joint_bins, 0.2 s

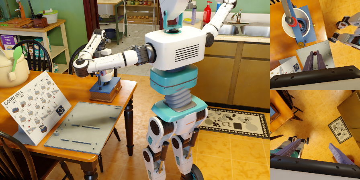R joints -9 128 32 100 -49 100 -152, 364 -355 1215, 0 0 -100, 0 -100 0, 128. L joints 64 72 -49 123 92 -110 -5, 357 337 1012, -1 3 -100, -81 -59 0, 15. Torso joints 388. Base. Camera -1070 916 1732, 76 -43 -49, -51 -86 -3

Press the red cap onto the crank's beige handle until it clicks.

128 127 128 129 127 127 129 255 164 99 99 102 128 123 138 0 130 128 128 128
